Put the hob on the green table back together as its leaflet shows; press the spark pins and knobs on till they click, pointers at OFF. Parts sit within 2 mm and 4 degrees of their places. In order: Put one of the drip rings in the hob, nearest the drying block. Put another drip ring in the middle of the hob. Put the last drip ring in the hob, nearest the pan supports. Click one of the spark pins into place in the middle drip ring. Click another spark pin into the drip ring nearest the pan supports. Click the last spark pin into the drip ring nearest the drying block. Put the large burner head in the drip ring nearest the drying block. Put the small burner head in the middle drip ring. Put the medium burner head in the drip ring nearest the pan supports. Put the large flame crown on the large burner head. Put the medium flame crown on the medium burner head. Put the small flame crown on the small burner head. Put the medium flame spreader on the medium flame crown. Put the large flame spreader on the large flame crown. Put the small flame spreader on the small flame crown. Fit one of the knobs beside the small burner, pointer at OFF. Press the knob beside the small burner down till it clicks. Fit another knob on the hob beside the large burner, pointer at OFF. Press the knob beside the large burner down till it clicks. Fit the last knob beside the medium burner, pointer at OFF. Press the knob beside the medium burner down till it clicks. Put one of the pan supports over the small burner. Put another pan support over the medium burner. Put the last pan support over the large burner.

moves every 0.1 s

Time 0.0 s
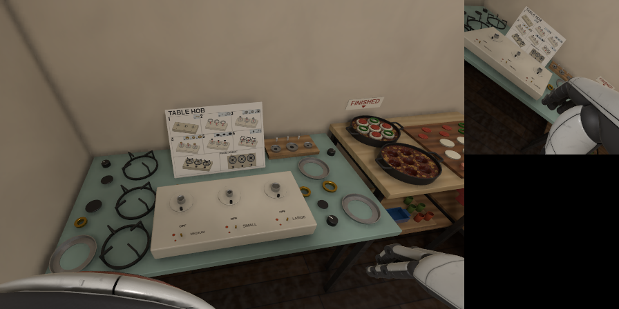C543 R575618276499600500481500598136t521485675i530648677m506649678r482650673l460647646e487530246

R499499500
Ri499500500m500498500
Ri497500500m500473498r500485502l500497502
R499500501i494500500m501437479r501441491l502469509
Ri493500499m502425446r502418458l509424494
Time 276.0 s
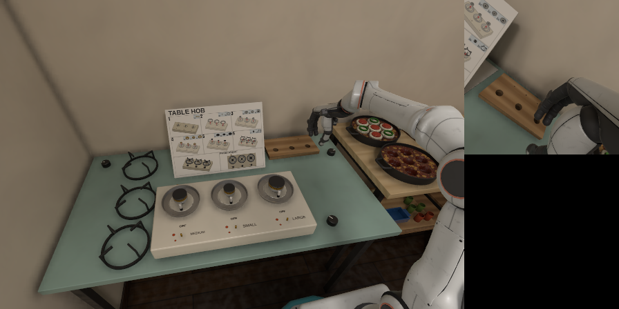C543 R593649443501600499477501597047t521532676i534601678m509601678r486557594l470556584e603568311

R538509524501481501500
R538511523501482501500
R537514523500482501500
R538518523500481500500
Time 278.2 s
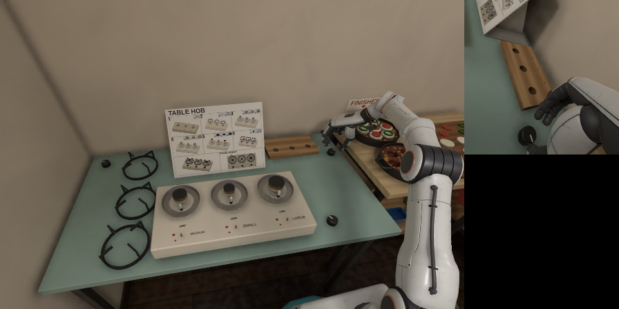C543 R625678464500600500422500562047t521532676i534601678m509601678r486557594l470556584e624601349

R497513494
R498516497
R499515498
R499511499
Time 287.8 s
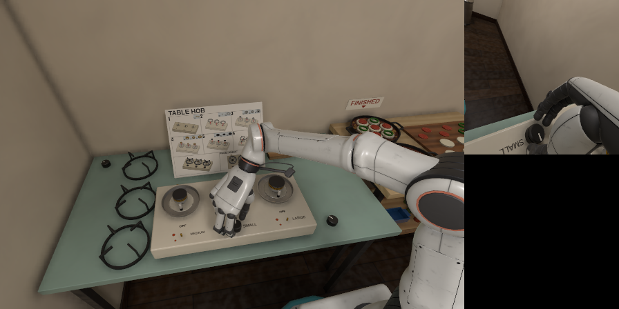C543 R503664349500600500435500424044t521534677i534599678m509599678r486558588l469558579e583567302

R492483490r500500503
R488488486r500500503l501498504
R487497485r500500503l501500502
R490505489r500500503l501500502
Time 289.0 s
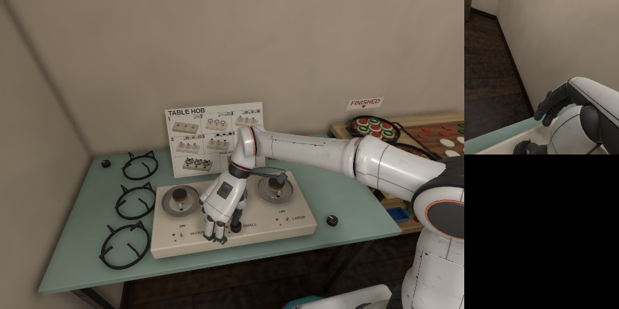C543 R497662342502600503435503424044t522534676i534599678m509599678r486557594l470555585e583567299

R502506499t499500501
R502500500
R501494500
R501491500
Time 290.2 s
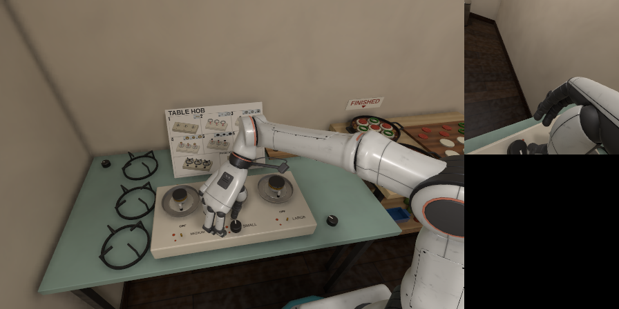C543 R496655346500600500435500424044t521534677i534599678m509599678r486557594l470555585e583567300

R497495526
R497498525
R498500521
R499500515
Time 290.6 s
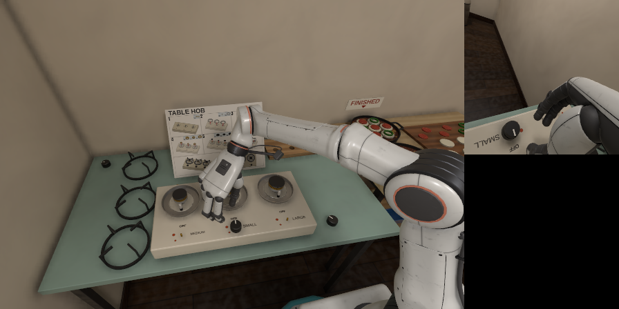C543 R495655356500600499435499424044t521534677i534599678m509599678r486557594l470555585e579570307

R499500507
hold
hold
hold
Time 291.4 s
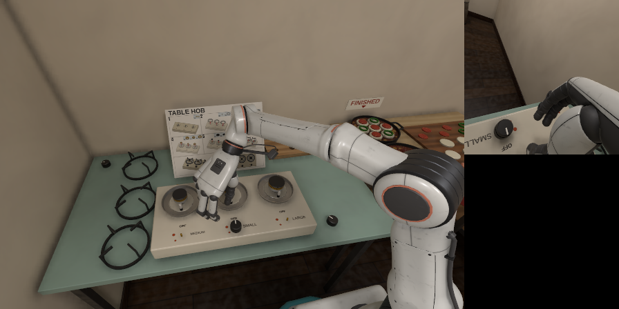C543 R489655356499600500435499424044t521534677i534599678m509599678r486557594l470555585e574571308

B501535500
B502543500
B502550500
B502557500
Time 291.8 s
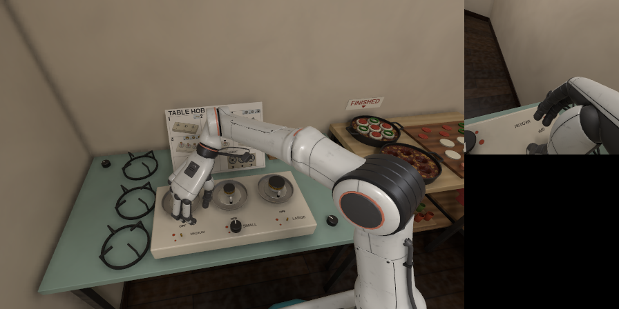C543 R470655353499600500435499424044t521534677i534599678m509599678r486557594l470555585e556571305

B502561500
R501499499 B502565500
B502567500
B502569501
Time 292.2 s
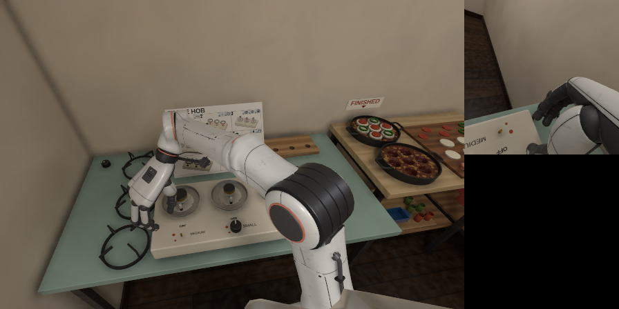C543 R441655348500600500435500424044t521534677i534599678m509599678r486557594l470555585e529571300

B503568501
B503568500
B502565500
B502561500
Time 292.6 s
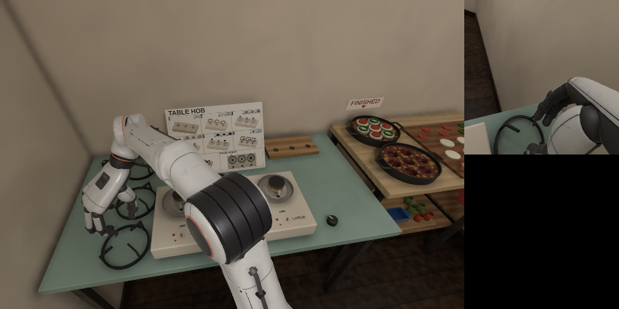C543 R412655343500600500435500424044t521534677i534599678m509599678r486557594l470555585e499571295

B502556500
B502550500
B502544500
B501536500
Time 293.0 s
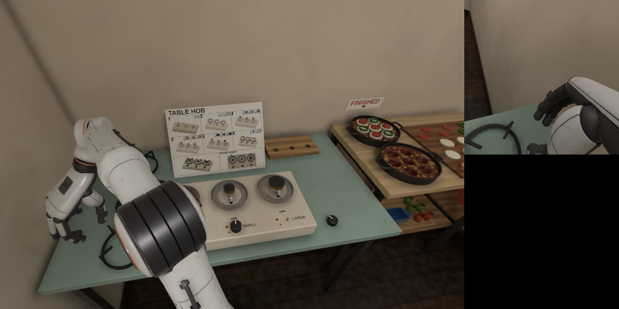C543 R392655340500600500435500424044t521534677i534599678m509599678r486557594l470555585e477571292

B501527500
B501519500
B501510500
hold
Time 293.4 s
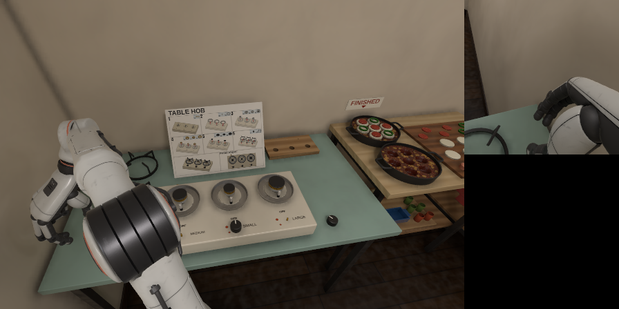C543 R385655339500600500435500424044t521534677i534599678m509599678r486557594l470555585e468571290

hold
hold
hold
R505494500500501500500t500498500i500502500m500502500
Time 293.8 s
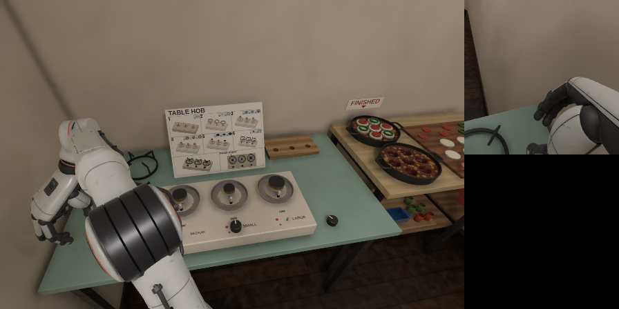C543 R385655339500600500435500424044t521534677i534599678m509599678r486557594l470555585e468571290

R511489501500502500500
R522488502500504500500
R532492503500506500500
R542495505500508500500
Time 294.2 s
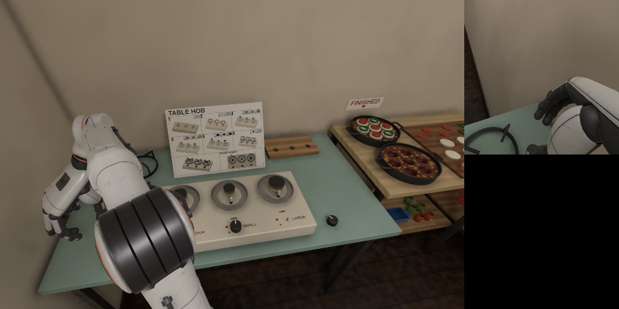C543 R396651340499600500430499429048t521532677i534601678m509601678r486557594l470555585e474568286

R549496506500510500500
R553497506500511499500
R554497506500512499500
R555499507500513499500
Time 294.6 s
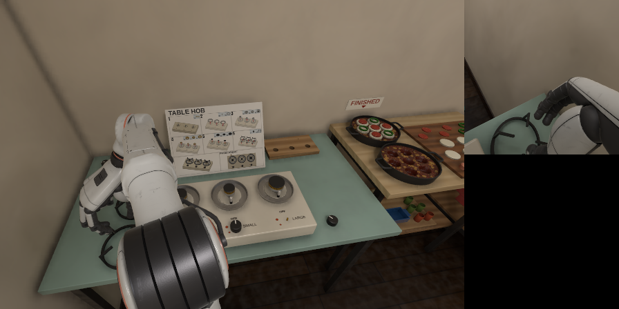C543 R418650343498600500418499442048t521532677i534601678m509601678r486557594l470555585e485564277

R554499507500513499500
R555500507499513498500
R554500507499513498500
R555500507500514498500
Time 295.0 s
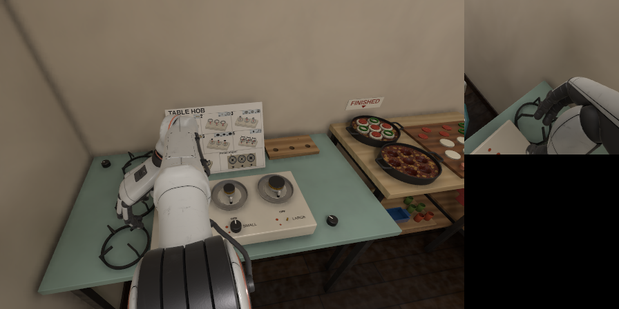C543 R442650347498600500408499460048t521532677i534601678m509601678r486557594l470555585e491563267

R555500506500514498500
R554501506500514498500
R554502507500515498500
R555501508500515498500
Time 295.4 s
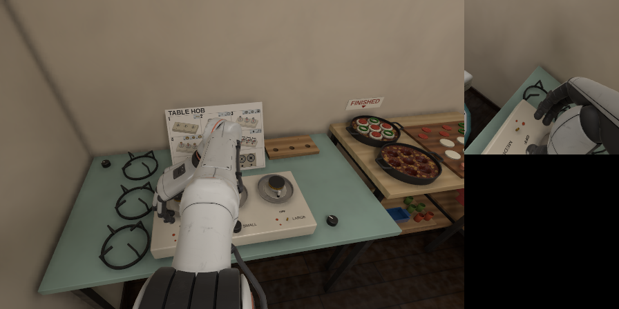C543 R465650350498600500402499482048t521532677i534601678m509601678r486557594l470555585e492562261

R555502508499515498500
R555502507499516498500
R554502507500516498500
R554502507500515498500
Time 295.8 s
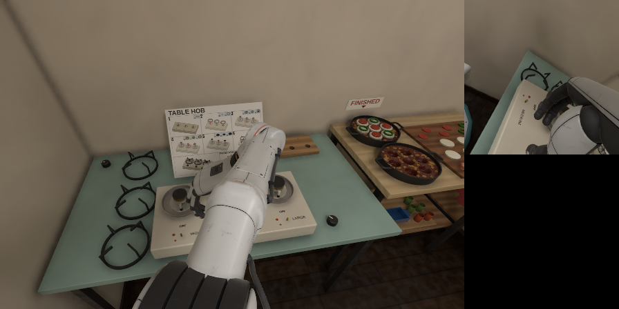C543 R488651353499600500400499505048t521532677i534601678m509601678r486557594l470555585e492562261

R555502508500515498500
R554502508500515498500
R554503507500515498500
R554503507500516499500
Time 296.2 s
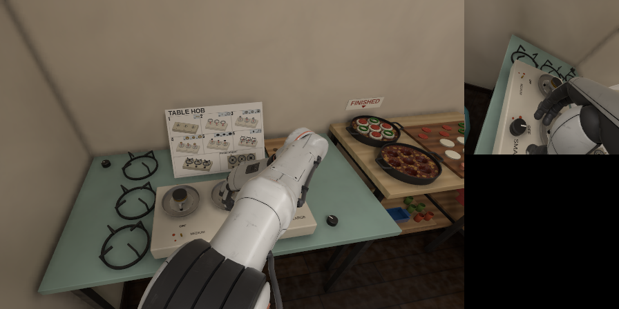C543 R512652356499600500404499528048t521532677i534601678m509601678r486557594l470555585e494563265

R554504508500516499500
R555504508500515498500
R554504507500514498500
R553504507500515498500
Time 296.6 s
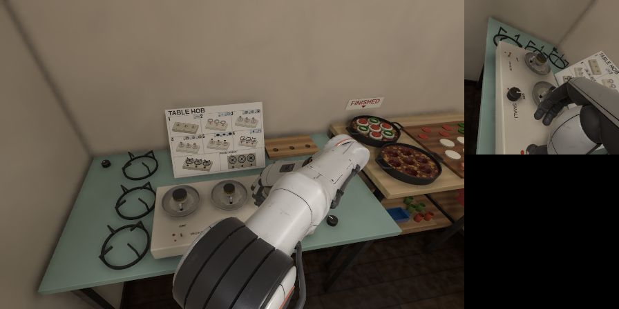C543 R535654359498600500413499549048t521532677i534601678m509601678r486557594l470555585e501563272

R554505508500515498500
R554506508500514498500
R554507508500514498500
R552508507500513498500
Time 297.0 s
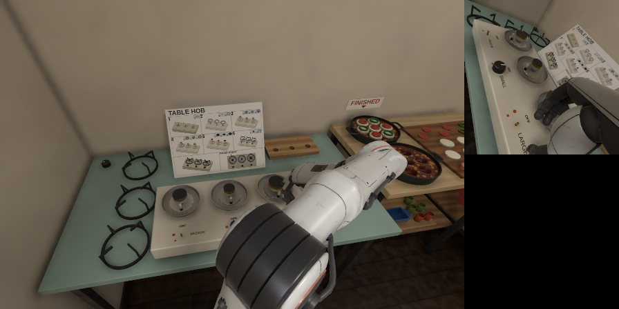C543 R558657362499600499426500567048t521532677i534601678m509601678r486557594l470555585e511566278

R552509507501513499500
R553512508501513499500
R552514507500513498500
R549518507500512498500
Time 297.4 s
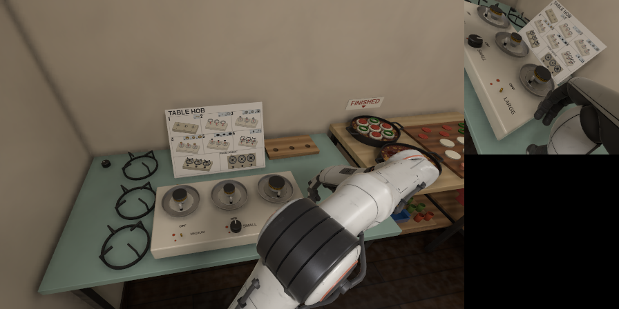C543 R581663365498600499440500580048t521532677i534601678m509601678r486557594l470555585e523571284

R544521507501510498500
R534525505501509498500
R524525504501507498500
R512521502501505498500
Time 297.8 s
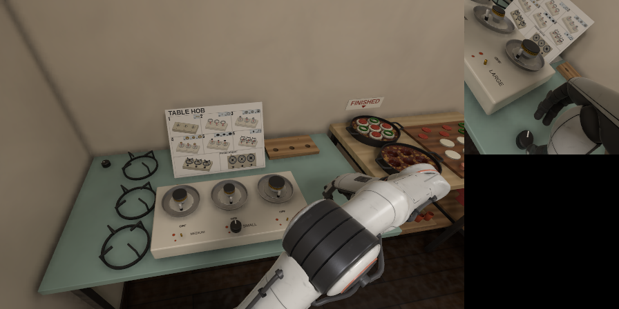C543 R594673367499600499450500586048t521532677i534601678m509601678r486557594l470555585e533577288

R505516501501503498500
R501509501
R500503501500501499500
R499500500
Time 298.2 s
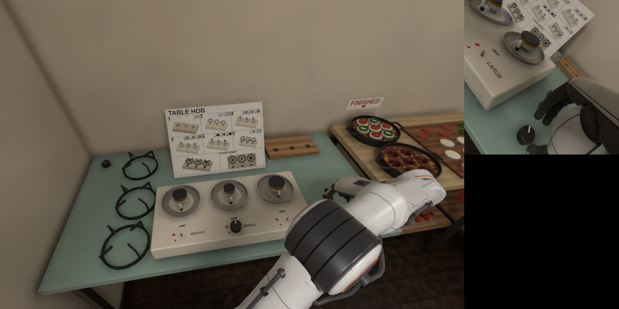C543 R595677368500600499452500588048t521532677i534601678m509601678r486557594l470555585e534578288

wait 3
R499499500
R498499500
hold
hold
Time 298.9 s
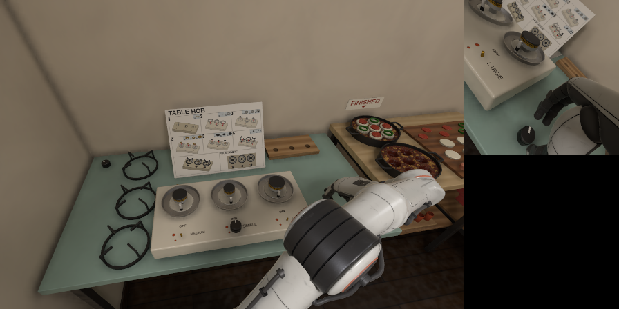C543 R595677368500600500452500588048t521532677i534601678m509601678r486557594l470555585e534578288

hold
R497504498
R495509497501500500500
R495514497
R496516498
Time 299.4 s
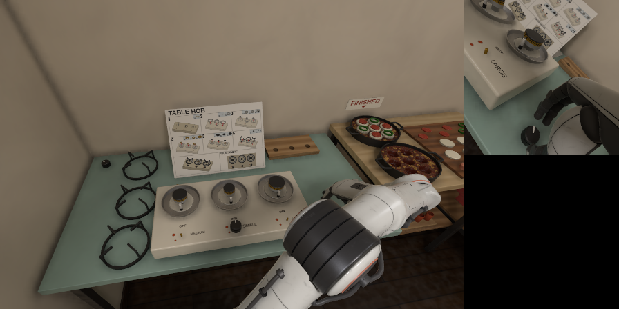C543 R594680367500600500452500588048t521532677i534601678m509601678r486557594l470555585e534577288

R498515499
R499511500
R499505500
R499501499
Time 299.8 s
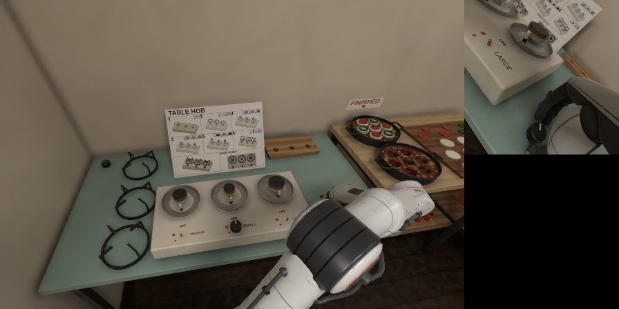C543 R593686367500600500452500588048t521532677i534601678m509601678r486557594l470555585e535579289

hold
hold
Rt500505500i500496500m500497500
R499500500t500507500i500494500m500495500
Rt500507500i500494500m500495500
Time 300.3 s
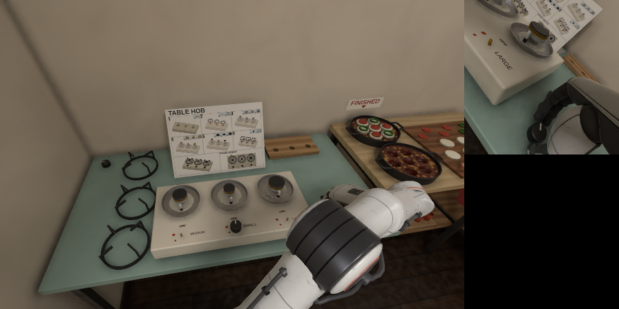C543 R593686367500600500452500588040t521536677i534598678m509598678r486557594l470555585e535578289

Rt500506500i500494500m500495500
Rt500506500i500494500m500495500
Rt500505500i500493500m500495500
Rt500500499i499499499m500495500
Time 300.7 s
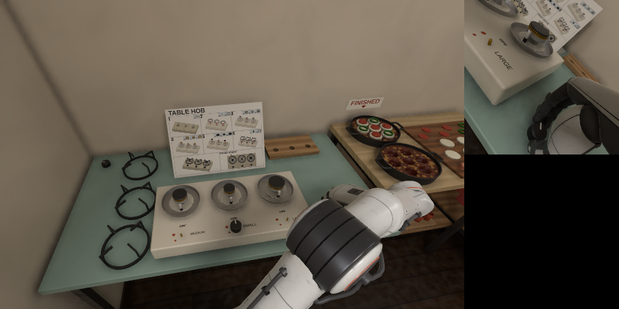C543 R593686367500600500452500588030t521540678i535592679m509593678r486557594l470555585e535578289

Rt501507498i499496499m500498499r500500499l500500499
Rt501513497i499495498m500498498r500500496l500500497
Rt501515497i499494499m500497498l501500496
R499498499t501513497i499493498r500500496l501501496
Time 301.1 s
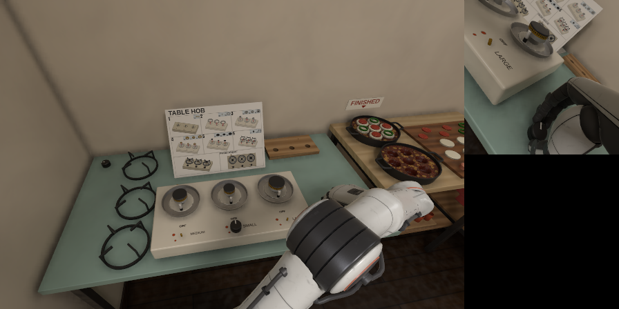C543 R593686367500600500452500588029t521542677i534592678m509593678r486557591l470555582e535579289

R499493499m499495498r500500496l501501496
R499486500t502512497r500500496l501501496
R499478500500503500500r500501496l500501497
R497472499500506500500t502513497r499501496l500501497
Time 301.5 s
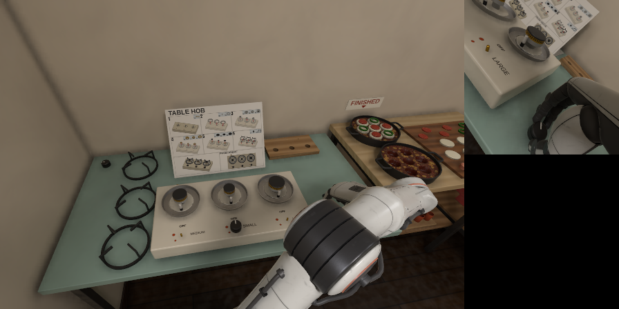C543 R593681367500600500453500589029t521542677i534592678m508592677r486557585l470557577e533577288

R491465497500510500500i499492498r499501496l500501497
R483462495499512500500r499501496l500501497
R472466493499514500500
R462474491500516500500r500502498l500501498
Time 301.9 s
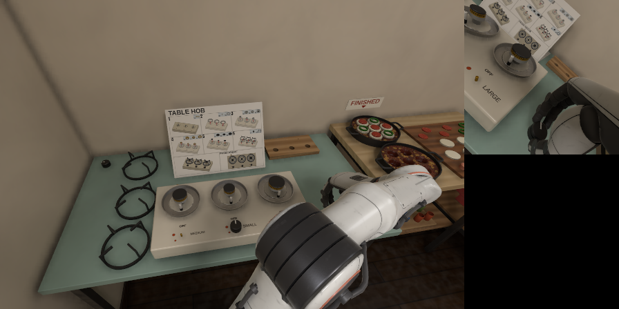C543 R586666365500600500470500595029t521542677i534591678m508592677r486558581l469558573e520569280

R456482489500517500500
R453489488500516500500
R454495488500515500500i498492498r499502499
R458497489500514500500
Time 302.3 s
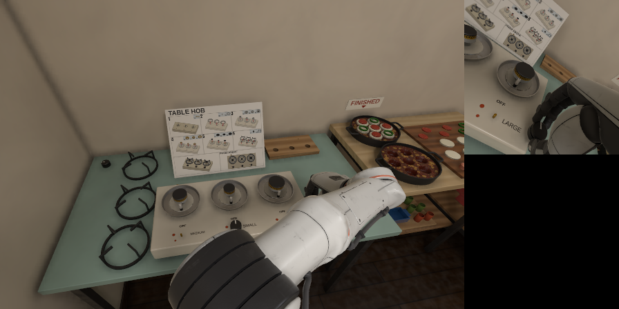C543 R567661360500600500495500600029t521542677i534591678m508592677r486560580l469559572e498563266

R464498491500511500500
R471499493500508501500
R478499495500505501500
R484499496500503501500
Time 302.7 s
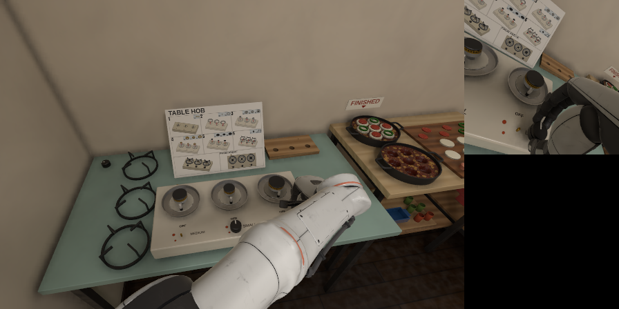C543 R554661357500600500509500600029t521542677i534592678m508592677r485561579l469559572e486563255

R492499498
hold
R500500500499500500500
hold
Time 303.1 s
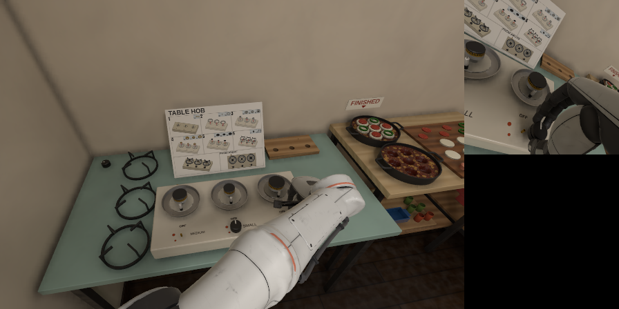C543 R552660356500600500510500600029t521542677i534592678m508592677r485561579l469559572e484563254

hold
R494502501500500501500
R488504501501501502500
R487506501
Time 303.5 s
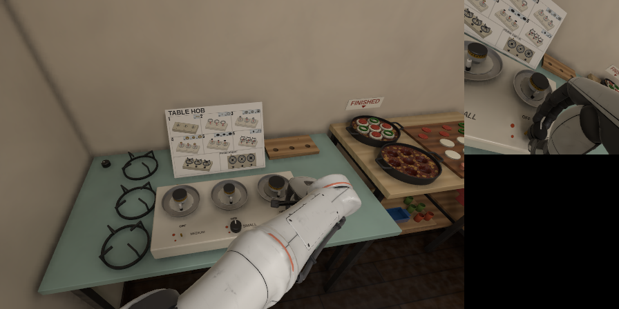C543 R549661357498600500511500599029t521542677i534592678m508592677r485561579l469559572e484563253

R490507500500501501500
R495507500
R498508500
R500508500
